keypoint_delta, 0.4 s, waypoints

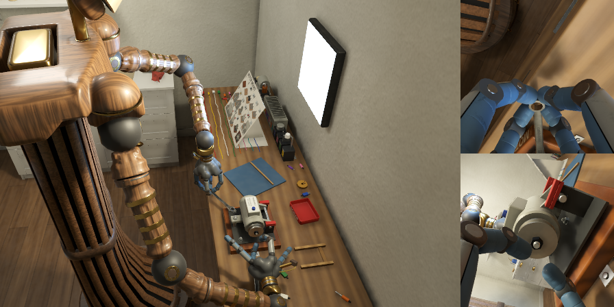R 145 1239 931, -15 -1 99, -42 91 -6, 25, tips 0 -22 163, 146 0 157, 0 23 163, -146 0 158. L -68 1286 1260, 7 99 -9, 8 9 99, 13, tips 0 14 176, 14 1 174, 0 -19 178, -18 1 178. Base. Camera 2166, 2 64 77, 100 -2 0

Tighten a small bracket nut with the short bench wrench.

R500500500501496501498504500t500499500i500500500m500500500r501500500 L503506502507497477507499504t498485490i487495492m489543464r542490464 B500500500
